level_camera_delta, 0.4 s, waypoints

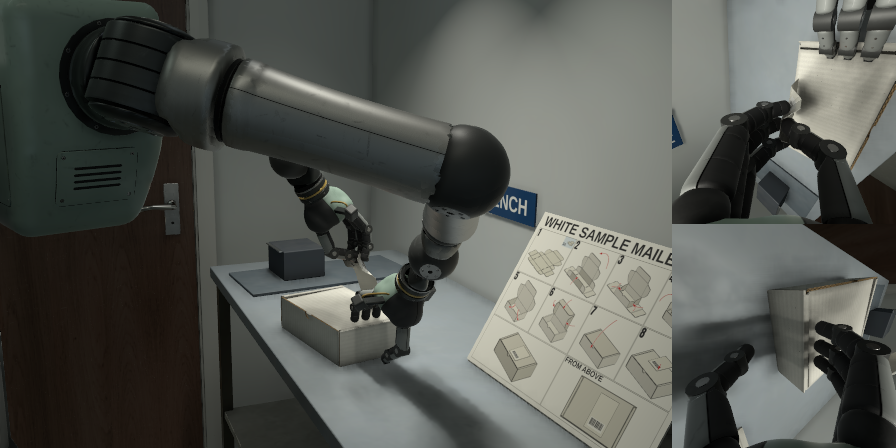R 73 451 1182, -33 76 56, -38 -65 66, 70, tips 0 -45 145, 23 43 146, 0 43 147, -23 44 147. L 37 335 1301, 49 82 29, -70 57 -42, 0, tips 0 5 145, 23 -3 144, 0 -8 148, -23 3 144. Base. Camera 1391, 0 21 98, 100 0 0

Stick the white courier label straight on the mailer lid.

R501518496500500500501t500500500i500500500m500501500r500500499 L470535483499500500500t500491495i500500500m500509497r500500500 B500500500
